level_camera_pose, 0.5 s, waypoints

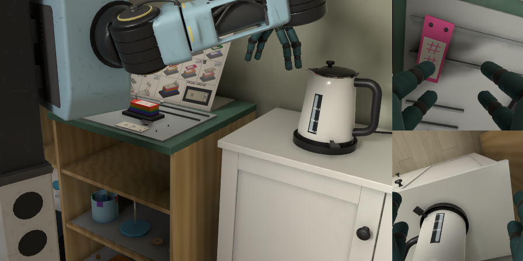R 197 202 1074, 0 100 0, -65 0 76, 112, tips 19 -66 131, 19 66 131, -19 66 131, -19 -66 131. L -279 372 1532, 0 100 -1, 93 -1 -36, 46, tips 19 31 131, 19 -31 131, -19 -31 131, -19 31 131. Base. Camera 463, 1 35 94, 100 -2 0
R549550519500600500435500576112t500500500i500500500m500500500r500500500 L430593633500600499593499464046t500500500i500500500m500500500r500500500 B500500500

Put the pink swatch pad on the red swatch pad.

R549551519 L425601643500600501578501438047t500500499i500501500
